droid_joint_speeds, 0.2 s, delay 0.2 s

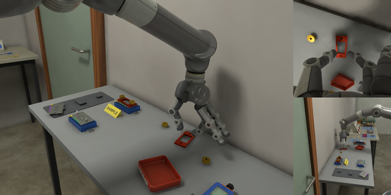R joints -11 71 -18 48 -1 74 36, 799 48 55, 0 0 -100, 50 -87 0, 31, tips 0 -28 176, 30 122 159, 0 26 178, -30 125 157. Torso joints 867. Camera 375 -474 457, 41 82 -41, 90 -43 4

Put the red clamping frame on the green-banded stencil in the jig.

[0.02, 0.11, 0.01, -0.09, 0.02, -0.04, 0.02, 0.80, 0.000, 0.000, 0.000, 0.000, 0.000, 0.000, 0.000, 0.000, 0.000, 0.000, 0.000, 0.000, 0.000]
